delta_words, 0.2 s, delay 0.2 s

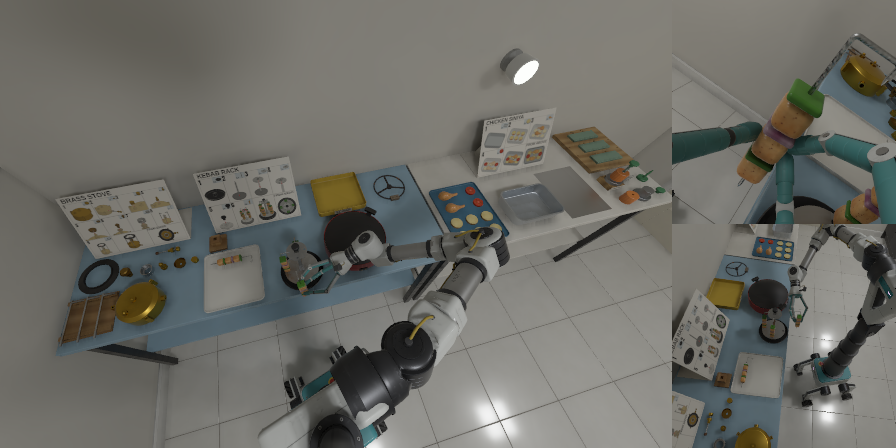R -125 967 339, -82 44 -37, -41 0 91, 17, tips 0 -27 200, 4 6 197, -8 6 197. Base. Camera 1133, 0 85 53, 100 0 0

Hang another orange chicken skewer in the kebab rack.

R left 6 down 23 away 45 tipnear 1 cw 7 tipleft 3 close 15t500522493i500484496m499487498 B500500500
